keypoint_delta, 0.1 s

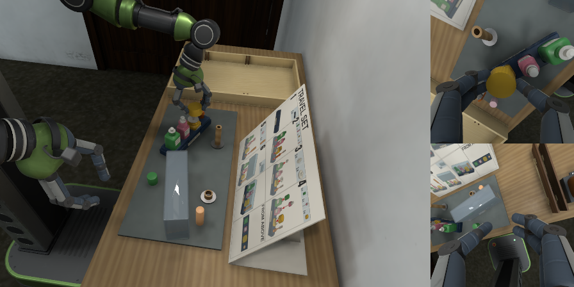R -196 438 306, 42 90 6, -33 21 -92, 31, tips 0 -25 145, 12 23 146, -12 24 147. L -39 585 725, 16 99 -2, -92 14 -36, 38, tips 0 28 145, 12 -27 147, -12 -28 146. Base. Camera 713, 3 72 70, 100 -5 0

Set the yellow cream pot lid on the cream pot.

R500500500498501496501499504t500500500i500500500m500500500 L506515510484497516462509495t500488497i500510498m500510497 B500500500
